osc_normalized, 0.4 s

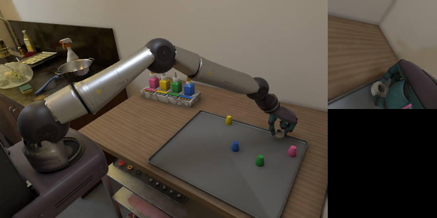R 686 -419 36, 0 0 -100, 61 -79 0, 17, tips 15 24 124, 15 67 125, 7 43 67, -10 40 59, -21 40 54. Base. Camera -98 -552 627, 63 57 -53, 62 -78 -11

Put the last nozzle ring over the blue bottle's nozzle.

[0.111, 0.524, 0.184, -0.001, 0.002, 0.244, 0.97, 0.000, 0.000, 0.000, 0.000, 0.000, 0.000, 0.001, 0.000, -0.019, 0.000, 0.003, -0.008, -0.002, 0.008, -0.014, 0.000, 0.000, 0.000]
